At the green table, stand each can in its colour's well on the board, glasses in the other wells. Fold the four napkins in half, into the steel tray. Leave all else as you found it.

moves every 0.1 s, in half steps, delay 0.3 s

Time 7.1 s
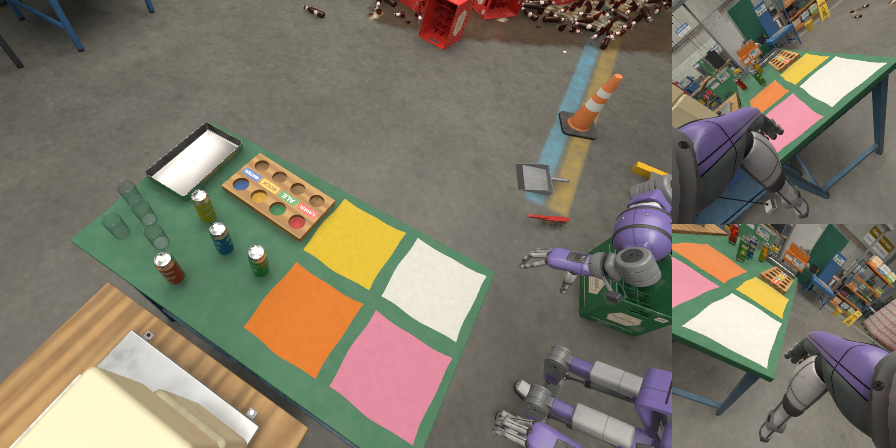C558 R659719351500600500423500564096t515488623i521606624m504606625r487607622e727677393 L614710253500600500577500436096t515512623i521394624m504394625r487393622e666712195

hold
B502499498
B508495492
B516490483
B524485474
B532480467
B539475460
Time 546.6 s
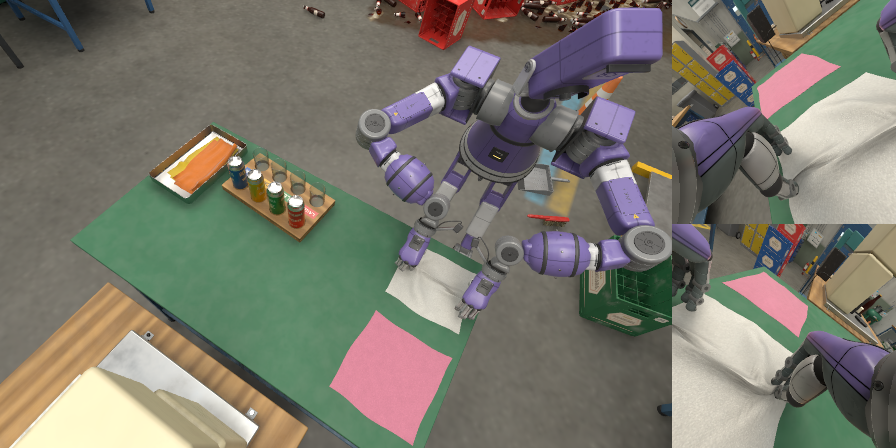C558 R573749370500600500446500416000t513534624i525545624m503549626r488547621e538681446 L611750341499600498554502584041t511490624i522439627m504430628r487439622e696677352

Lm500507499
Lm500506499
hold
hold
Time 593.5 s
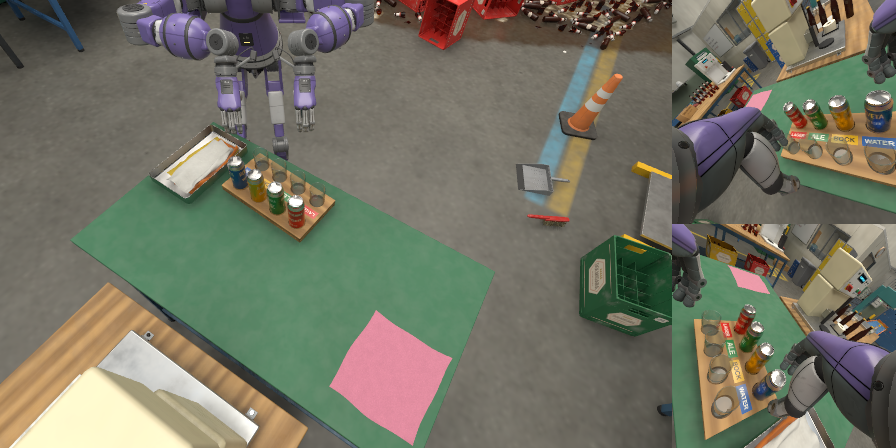C558 R437696463500600499510499401050t515515625i521579625m504579625r487580621e362654515 L485696468500600499490501599049t515485624i521421625m504421626r487420622e528651553

B504528478
B503526480
B503524481
B503522483
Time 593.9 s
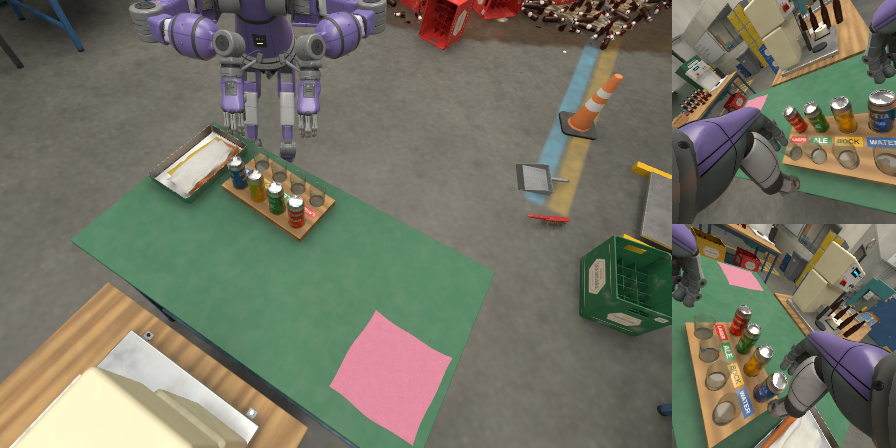C558 R439696461500600499503499400050t515515625i521579625m504579625r487580621e369654519 L488696463500600499497501600049t515485624i521421625m504421626r487420622e537651544

B502519485
B502516487
B502514488
B501512491
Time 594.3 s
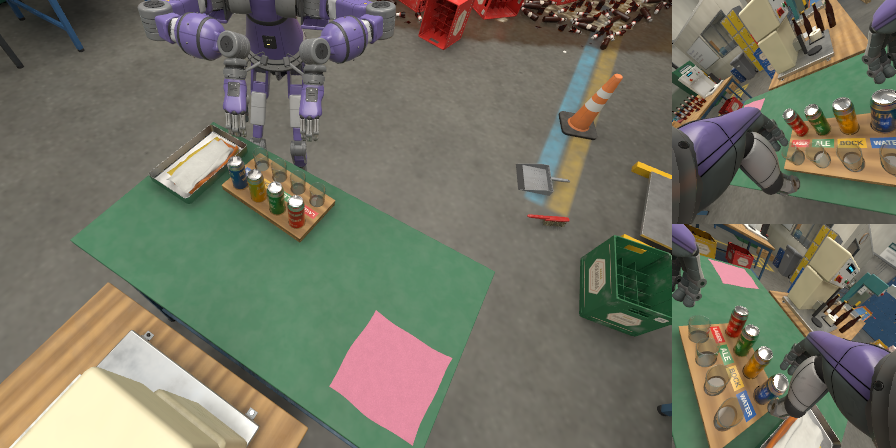C558 R441696460500600499497499400050t515515625i521579625m504579625r487580621e375654522 L490696459500600499503501600049t515485624i521421625m504421626r487420622e544651537

B501509494
B501506496
hold
B500501499
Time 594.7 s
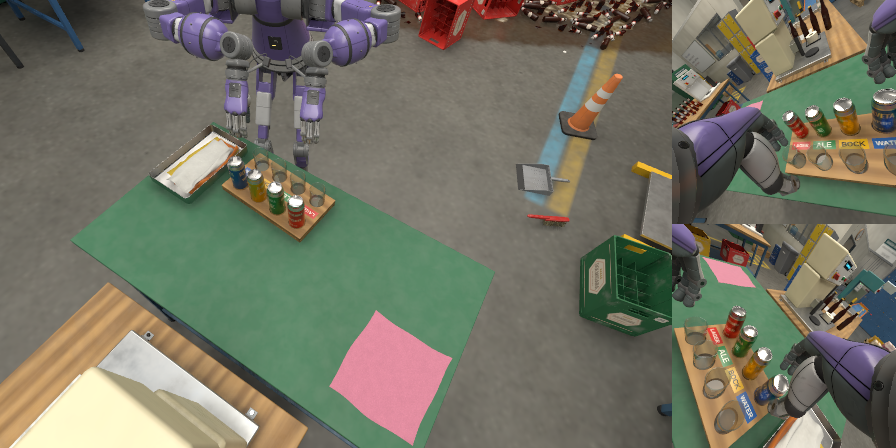C558 R442697459500600499494499400050t515515625i521579625m504579625r487580621e378654524 L490697456500600499506501600049t515485624i521421625m504421626r487420622e548651533

B501502499
B501503499
B502505498
B503507498
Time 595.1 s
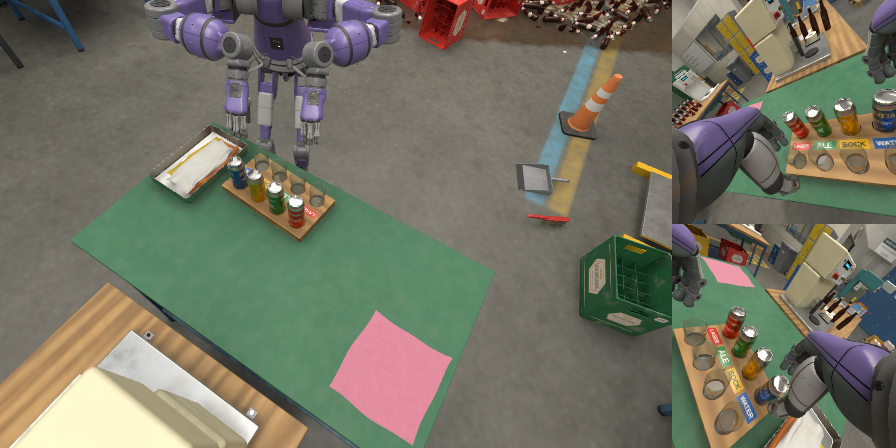C558 R442697459500600499493499400050t515515625i521579625m504579625r487580621e379654524 L490696456500600499507501600049t515485624i521421625m504421626r487420622e549651532

B504509497
B504510497
B505512496
B506514495
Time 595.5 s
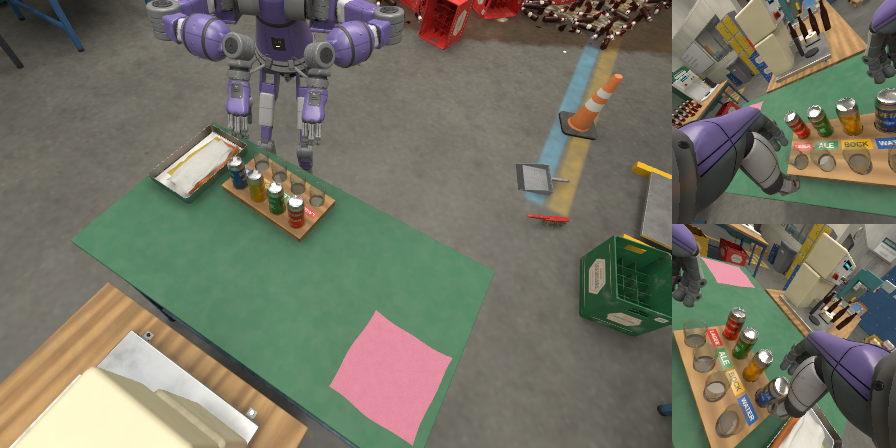C558 R444696458500600499493499400050t515515625i521579625m504579625r487580621e380654523 L492696455500600499507501600049t515485624i521421625m504421626r487420622e550651530

B507515495
B507516495
B507518494
B508519494
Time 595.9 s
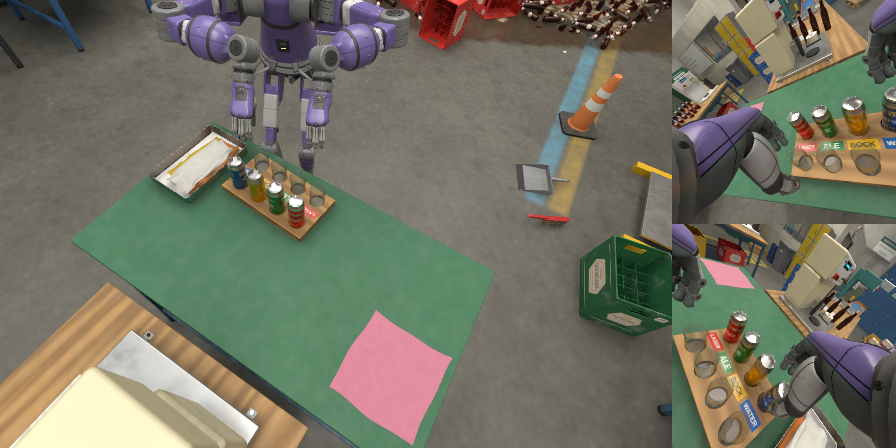C558 R447696456500600499491499400050t515515625i521579625m504579625r487580621e384654522 L495696451500600499509501600049t515485624i521421625m504421626r487420622e554651527

B509521493
B510523493
B510524492
B511525492
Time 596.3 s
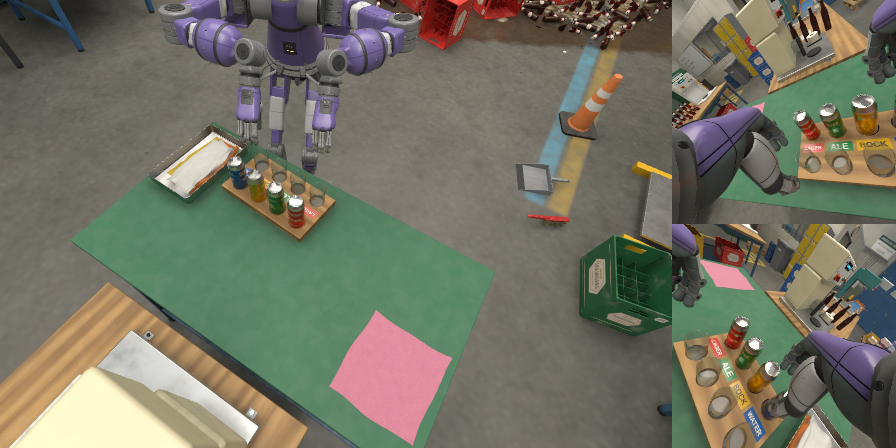C558 R452696452500600499490499401050t515515625i521579625m504579625r487580621e390654519 L500696447500600499510501599049t515485624i521421625m504421626r487420622e560651521

B512526491
B512528491
B513530490
B513530490
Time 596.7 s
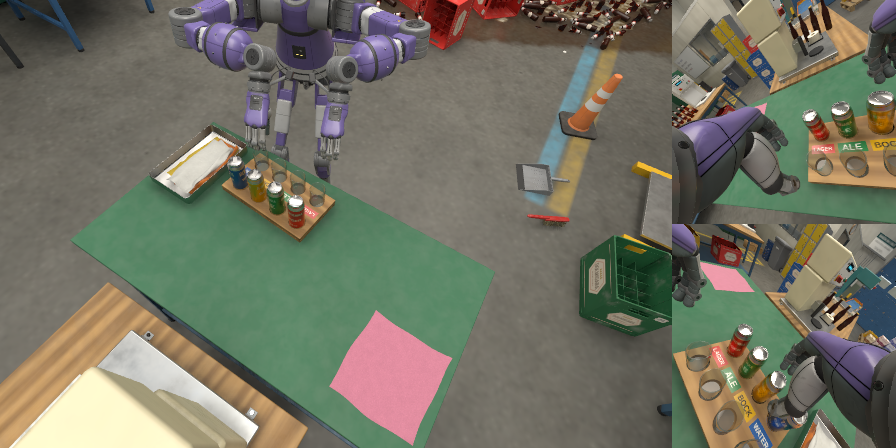C558 R459696447500600499487499401050t515515625i521579625m504579625r487580621e398654515 L507696440500600499513501599049t515485624i521421625m504421626r487420622e568651514

B514531490
B514532490
B514533489
B515535488
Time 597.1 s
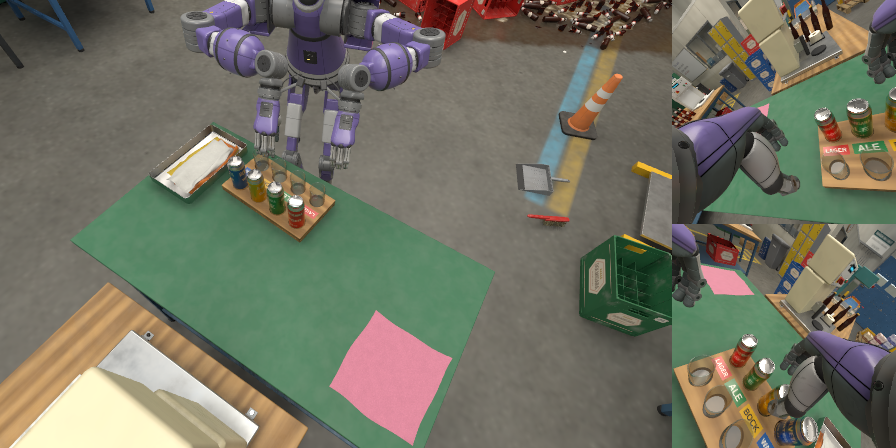C558 R466696440500600499484499401050t515515625i521579625m504579625r487580621e408654511 L514696432500600499516501599049t515485624i521421625m504421626r487420622e577651504

B515535488
B516536488
B516537488
B516538488
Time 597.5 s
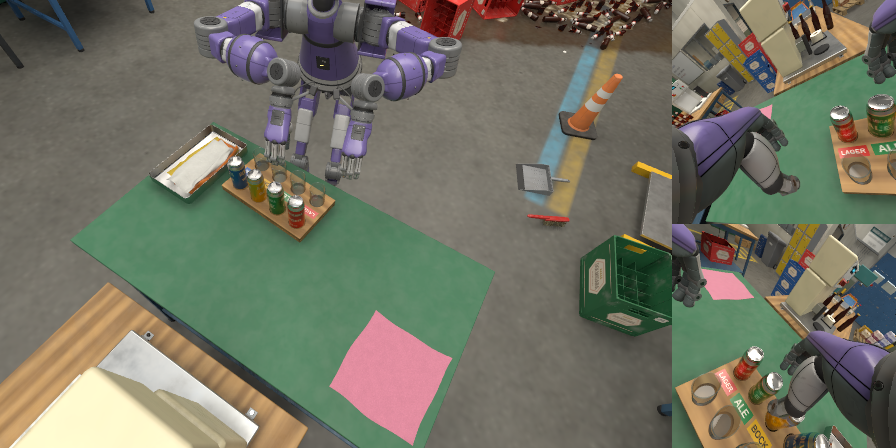C558 R475696432500600499481499402050t515515625i521579625m504579625r487580621e418654505 L522696423500600499519501598049t515485624i521421625m504421626r487420622e588651492

B516538488
B517538488
B517538487
B518540487
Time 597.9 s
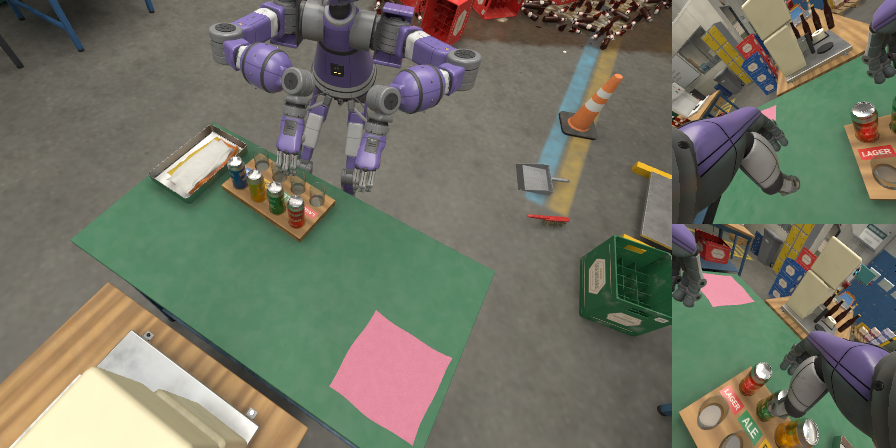C558 R484696423500600499477499403050t515515625i521579625m504579625r487580621e430654498 L531696412500600499523501597049t515485624i521421625m504421626r487420622e599651479

B518540487
B518541487
B517541487
B517541487
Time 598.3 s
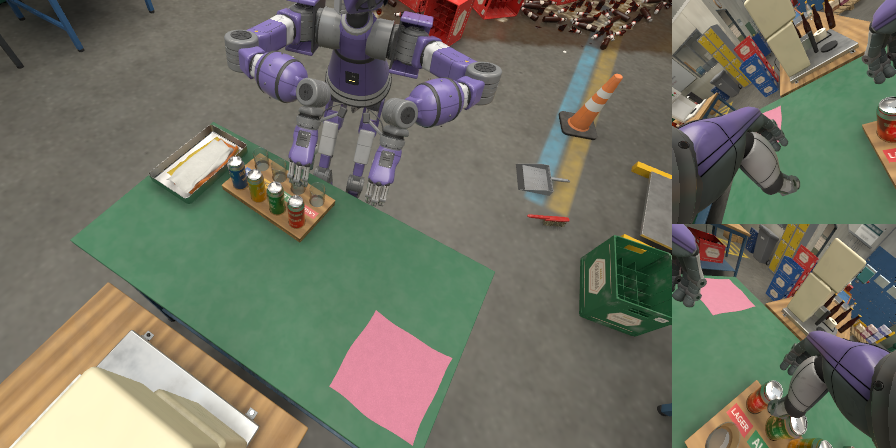C558 R493697413500600499474499404050t515515625i521579625m504579625r487580621e442654490 L540696400500600499526501596049t515485624i521421625m504421626r487420622e610651465

B518540486
B518540486
B518541487
B518541487
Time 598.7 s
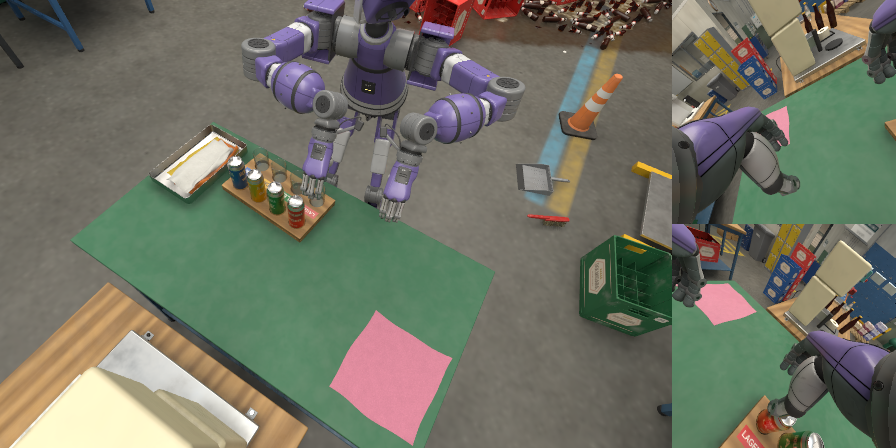C558 R503696403500600499470499405050t515515625i521579625m504579625r487580621e455654482 L549696388500600499530501595049t515485624i521421625m504421626r487420622e622651450

B517540487
B517539487
B518540487
B517539487
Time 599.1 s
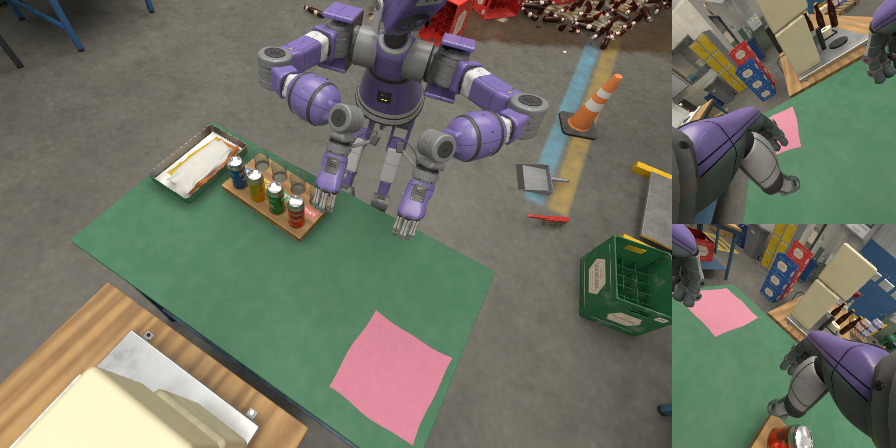C558 R511697392500600499466499406050t515515625i521579625m504579625r487580621e467654473 L557697375500600499534501594049t515485624i521421625m504421626r487420622e632651434

B517539487
B517539487
B517538488
B516537488
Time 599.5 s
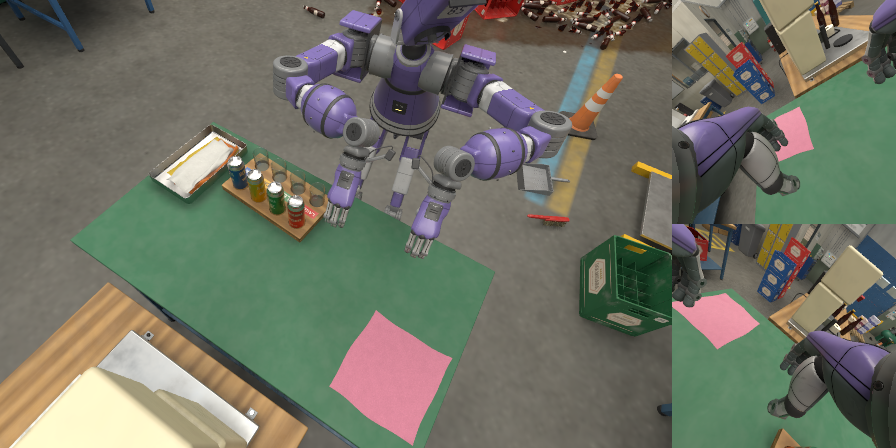C558 R519697381500600499462499407050t515515625i521579625m504579625r487580621e478654463 L564697362500600499538501593049t515485624i521421625m504421626r487420622e642651418

B516537488
B515536488
B515535489
B515533489
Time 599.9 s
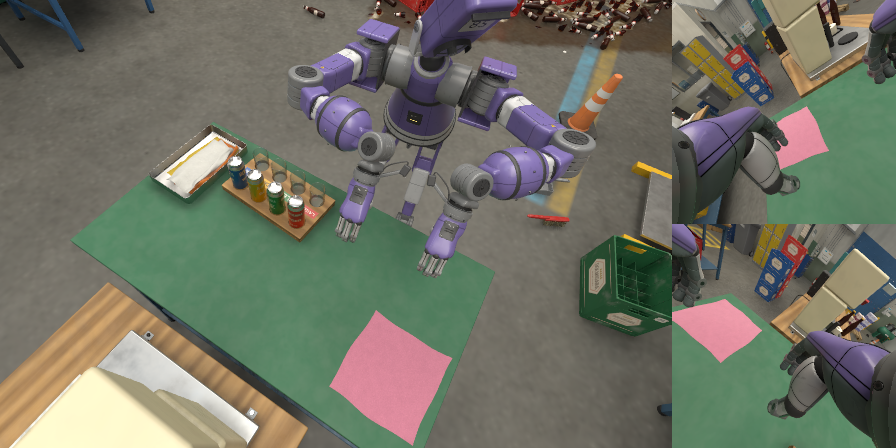C558 R526697370500600499459499409050t515515625i521579625m504579625r487580621e488654454 L570697350500600499541501591049t515485624i521421625m504421626r487420622e650651403

B515533489
B514532489
B513531490
B513530490
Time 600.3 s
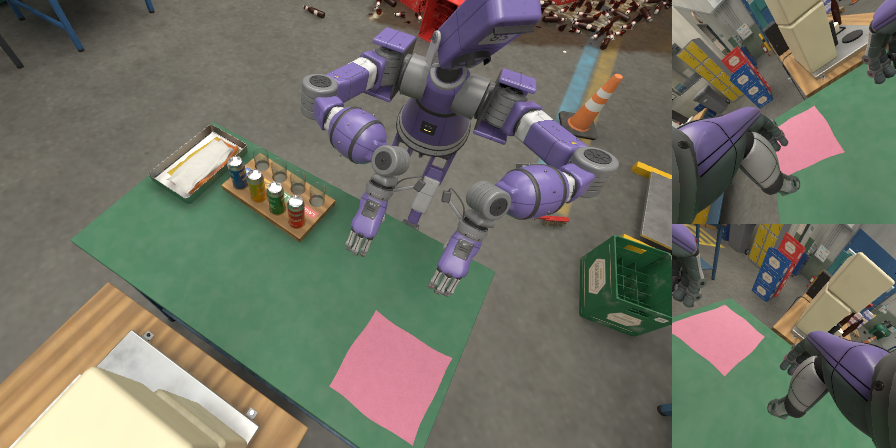C558 R533696360500600499455499410050t515515625i521579625m504579625r487580621e498654445 L576696338500600499544501590049t515485624i521421625m504421626r487420622e658651388

B512529491
B512528491
B511525492
B511525492
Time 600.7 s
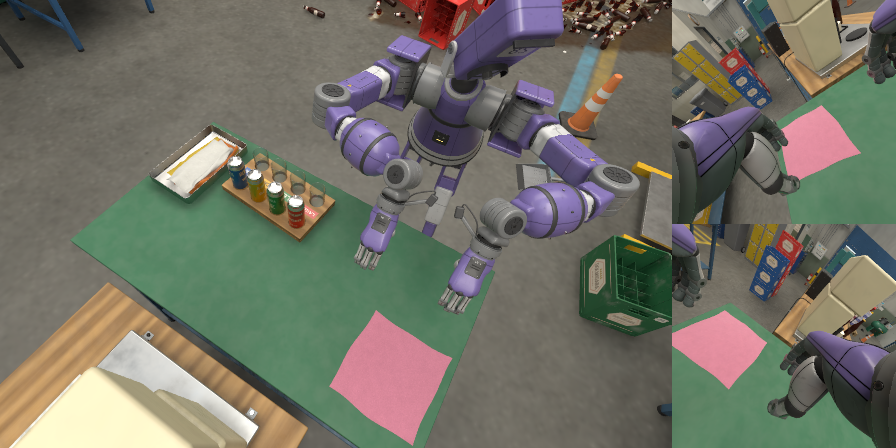C558 R538696351500600499453499412050t515515625i521579625m504579625r487580621e506654437 L581696328500600499547501588049t515485624i521421625m504421626r487420622e664651375

B510524492
B510522492
B509521493
B508519494
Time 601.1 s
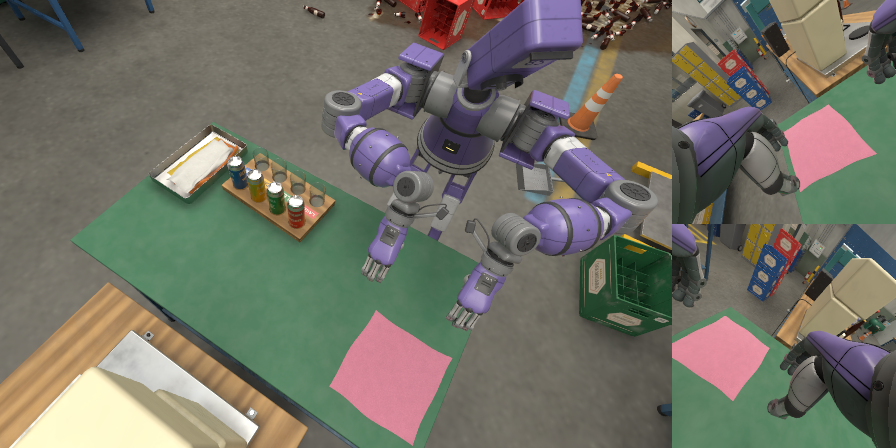C558 R542697343500600499451499413050t515515625i521579625m504579625r487580621e512654430 L584696319500600499549501587049t515485624i521421625m504421626r487420622e669651364

B507517495
B507516495
B506515495
B506513495
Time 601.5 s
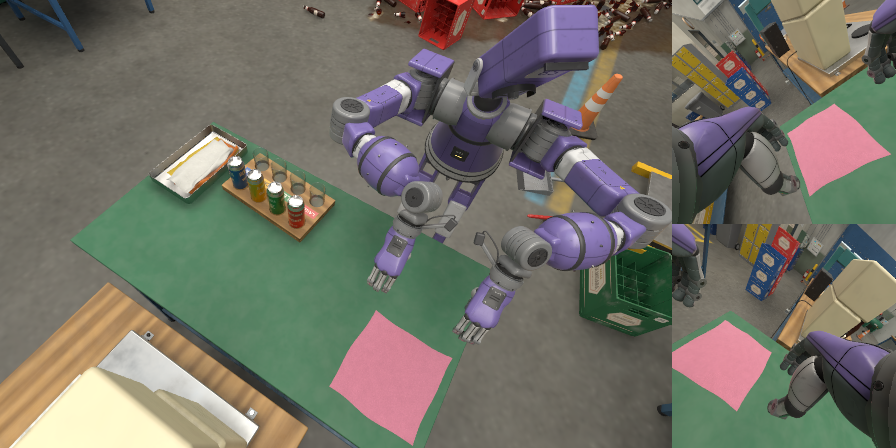C558 R545697337500600499449499414050t515515625i521579625m504579625r487580621e518654424 L587696312500600499551501586049t515485624i521421625m504421626r487420622e673651355

B505511496
B504509497
B503508498
B503506498
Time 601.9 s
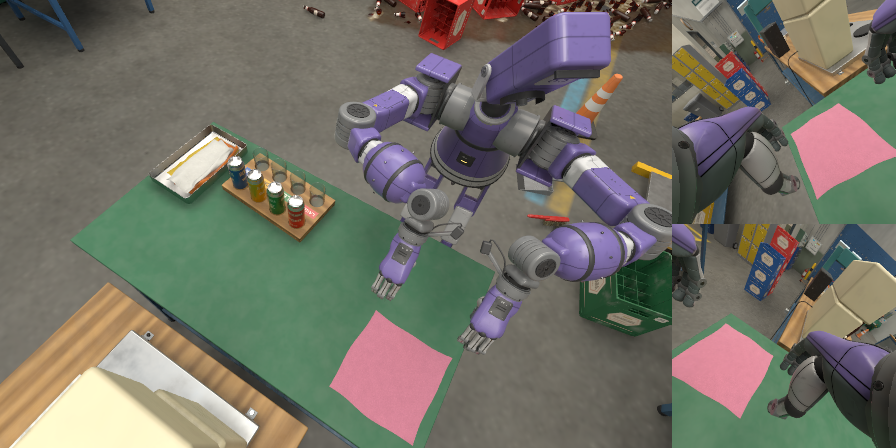C558 R547697333500600499448499415050t515515625i521579625m504579625r487580621e521654420 L589696307500600499552501585049t515485624i521421625m504421626r487420622e675651348

B502505498
hold
B500501500
hold
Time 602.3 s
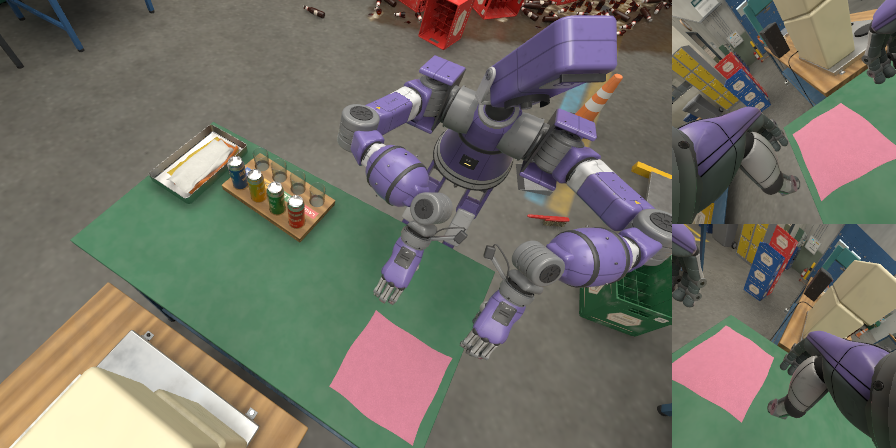C558 R548696331500600499447499415050t515515625i521579625m504579625r487580621e523654418 L590696305500600499553501585049t515485624i521421625m504421626r487420622e676651345

hold
hold
R500506500 L500506500e500518494
R500522500501500499500e496524496 L500522500501500499500e497562489
R499542499e493546493 L500542500e493604482
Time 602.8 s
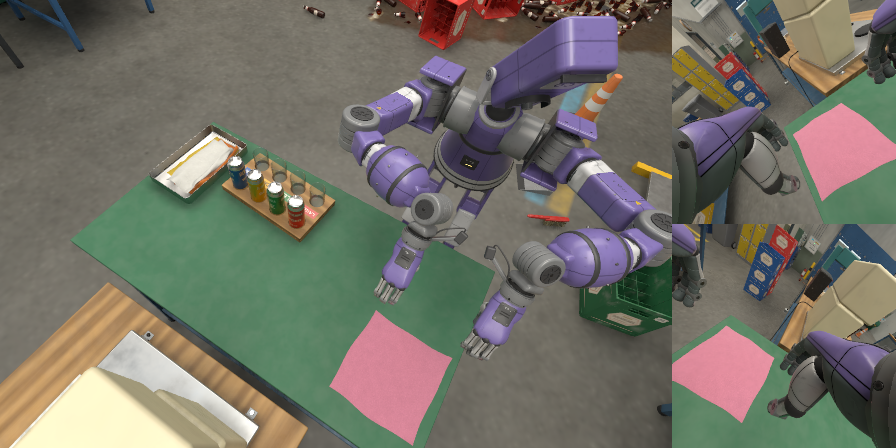C558 R549696330500600499447499415050t515515625i521579625m504579625r487580621e523654417 L590696305500600499553501585049t515485624i521421625m504421626r487420622e677651344

R499550499e490554493 L500552497e493616484
R500550500e491552494 L500552500e490612487
R501540501e491546494 L500542500e489596492
R500532500e494542494 L500534500e487582493
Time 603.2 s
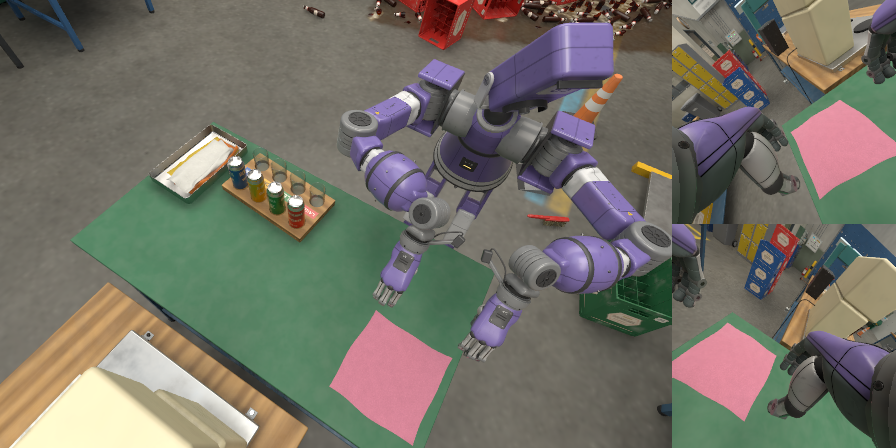C558 R549702330501600500447500415050t515515625i521579625m504579625r487580621e523660417 L590701305500600500553500585049t515485624i521421625m504421626r487420622e676663342

R500528500e496538496 L500528500e486578494
R500524500e496536496 L499522501e480580494
R500510500499500501500e497522497 L499510501499500501500e477566497
R500498500 L500498500e486532500
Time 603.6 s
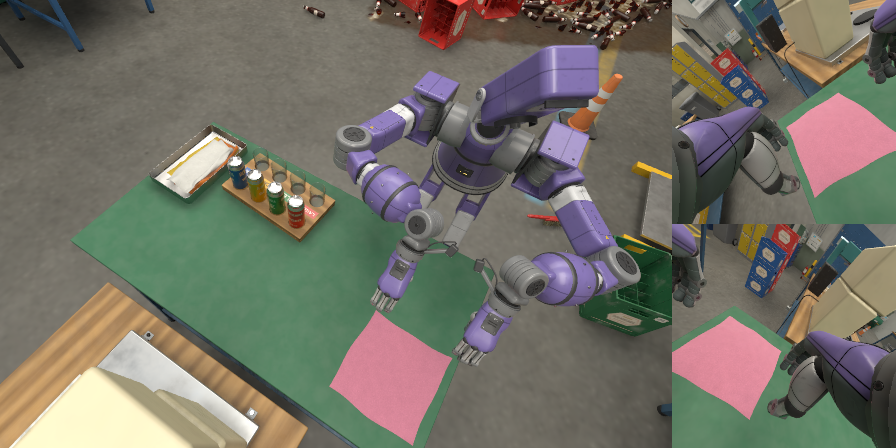C558 R549711330501600500447500415050t515515625i521579625m504579625r487580621e521670415 L590711304500600500553500585049t515485624i521421625m504421626r487420622e674685340

hold
hold
hold
Li500499500m500499500r500499500
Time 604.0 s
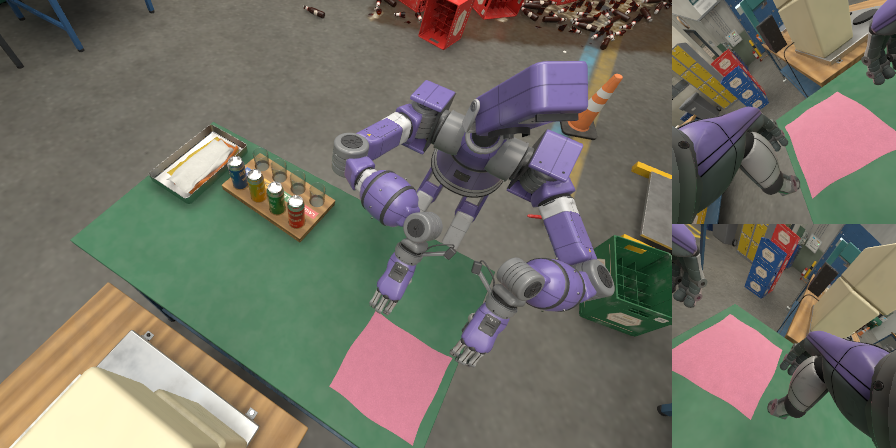C558 R549714330500600499447499415050t515515625i521579625m504579625r487580621e520675415 L590714304499600499553501585049t515485624i521421625m504421626r487420622e670698339

hold
hold
R500500500
hold
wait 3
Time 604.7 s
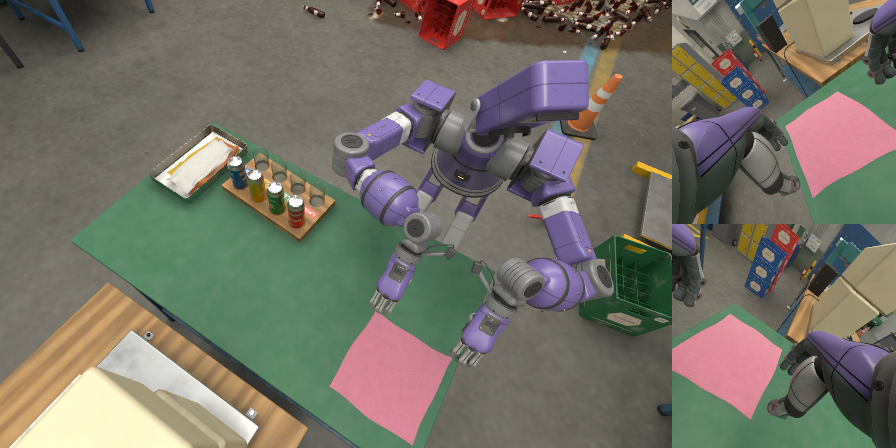C558 R549714330500600499447499415050t515515625i521579625m504579625r487580621e520675415 L590714304499600499553501585050t515486624i521420625m504420626r487419622e670698339

hold
Ri500501500m500501500r500501500
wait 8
R496510493 L496510493
R490522484 L489522483
R483534472 L483536472
R479542465 L479542465
R479546465 L477544463
R479546465 L477546463
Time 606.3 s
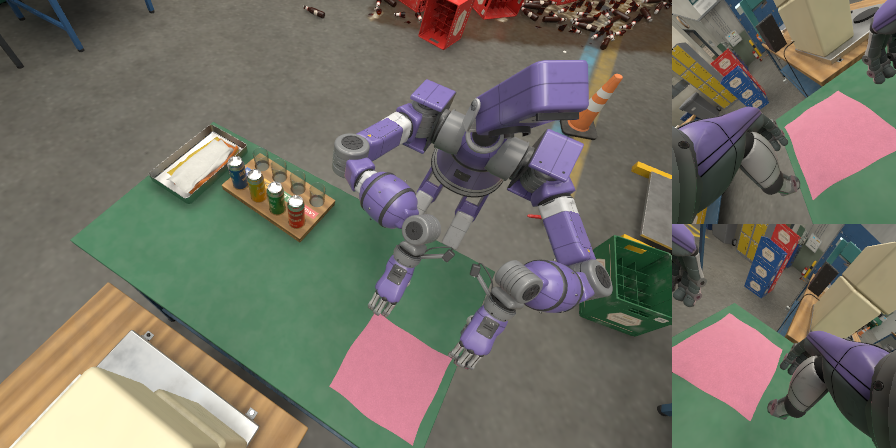C558 R548716329500600499447499415051t515514625i521580625m504580625r487581621e520676414 L589716303499600500553501585050t515486624i521420625m504420626r487419622e669699339

R477546463 L477548463
R479546462499502501500 L477546463
R477546463 L477546463499502499500
R479546465 L477546463
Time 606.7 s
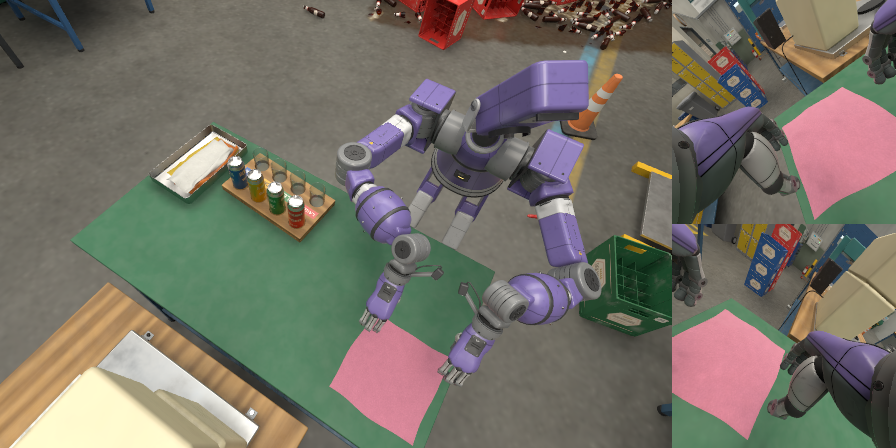C558 R543726321500600500447500415051t515514625i521580625m504580625r487581621e523681411 L584726295500600500553500585051t515486624i521420625m504420626r487419622e664702339

R477548463 L477546463
R479548465 L479548465
R483550472 L483550472
R489552480 L487554479499500501500
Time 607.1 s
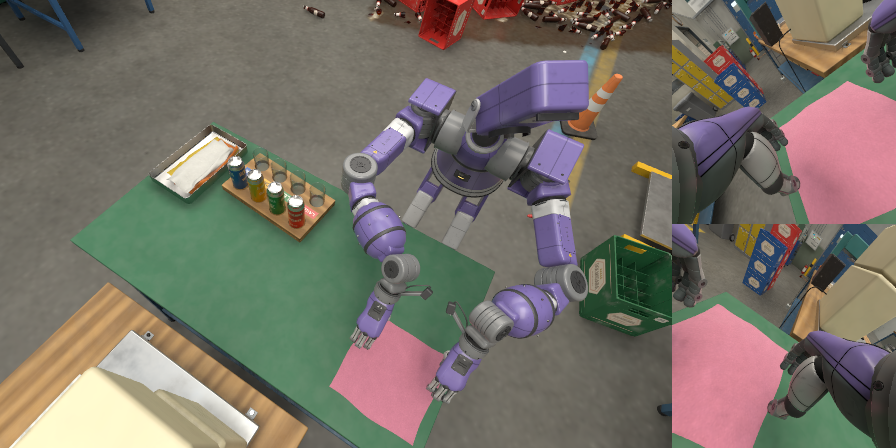C558 R538736313500600499446499416051t515514625i521580625m504580625r487581621e528687406 L579736287500600500554500584051t515486624i521420625m504420626r487419622e658705340

R494550489 L491550489
R497540494 L496540496
R499524499 L499524499
R500514500 L501514501e503500500
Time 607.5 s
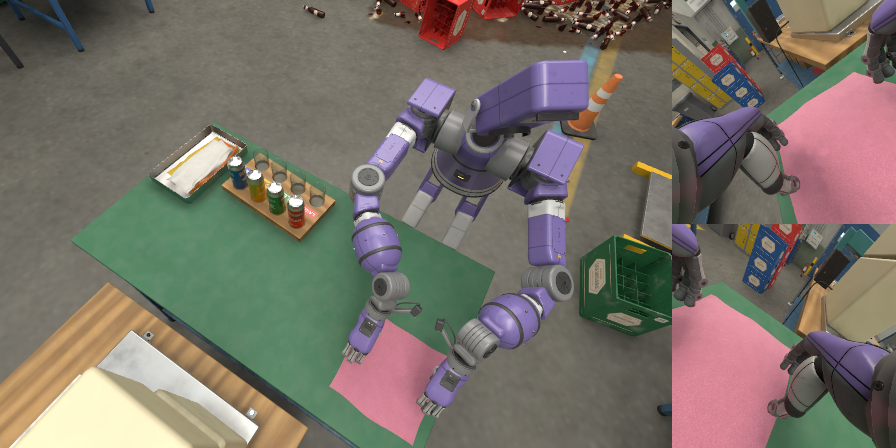C558 R534747307500600499446499416051t515514625i521580625m504580625r487581621e534693402 L575747281500600499554500584051t515486624i521420625m504420626r487419622e651708341

L501504501
hold
L500502500
hold
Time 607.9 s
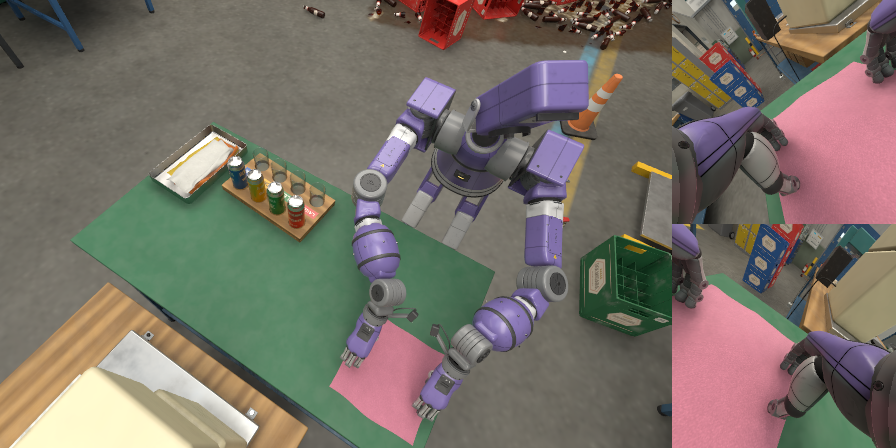C558 R534753306499600499446499416051t515514625i521580625m504580625r487581621e535696402 L574753280500600499554501584051t515486624i521420625m504420626r487419622e650711342

hold
R500502500 L500502500
R500504500 L500504500
R500506500 L500506500
R500508500 L500508500
